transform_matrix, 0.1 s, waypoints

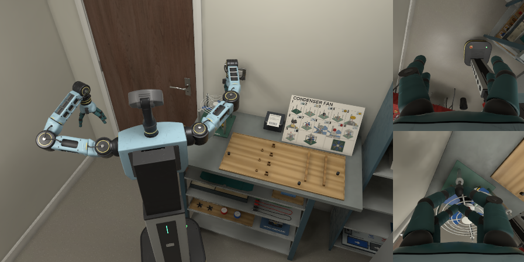R 538 -522 217, 1 2 -100, -100 -4 -1, 10, tips 19 -12 131, 19 14 131, -19 6 128, -19 -6 128. L 339 322 314, 0 0 -100, 0 -100 0, 112, tips 19 66 131, 19 -66 131, -19 -66 131, -19 66 131. Base. Camera -1065 -55 1457, 72 -11 -69, -18 -98 -4
right matrix: 0.044 -0.999 0.008 0.538 -0.999 -0.044 0.023 -0.522 -0.022 -0.009 -1.000 0.217; gripper: 0.010; thumb: 0.019 -0.012 0.131; index: 0.019 0.014 0.131; middle: -0.019 0.006 0.128; ring: -0.019 -0.006 0.128
left matrix: 1.000 0.000 -0.002 0.339 0.000 -1.000 0.001 0.322 -0.002 -0.001 -1.000 0.314; gripper: 0.112; thumb: 0.019 0.066 0.131; index: 0.019 -0.066 0.131; middle: -0.019 -0.066 0.131; ring: -0.019 0.066 0.131
base: 0.000 0.000 0.000

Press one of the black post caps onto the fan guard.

right matrix: 0.040 -0.999 0.006 0.538 -0.999 -0.040 0.027 -0.524 -0.027 -0.007 -1.000 0.203; gripper: 0.000; thumb: 0.019 -0.003 0.127; index: 0.019 0.000 0.125; middle: -0.019 0.001 0.126; ring: -0.019 -0.001 0.126
left matrix: 1.000 -0.001 0.000 0.340 -0.001 -1.000 0.000 0.321 0.000 0.000 -1.000 0.313
